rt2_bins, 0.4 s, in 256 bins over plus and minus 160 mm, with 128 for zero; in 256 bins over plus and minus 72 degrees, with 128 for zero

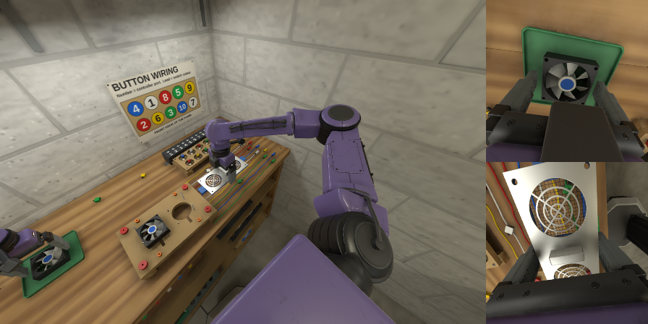R 489 -258 116, 0 0 -100, -99 -14 0, 87. L 623 359 37, 0 0 -100, 13 -99 0, 94. Base. Camera 113 -50 630, 53 -44 -72, -63 -77 0

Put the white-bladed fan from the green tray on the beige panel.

0 128 128 128 128 128 128 45 127 128 122 128 128 128 0 128 128 128
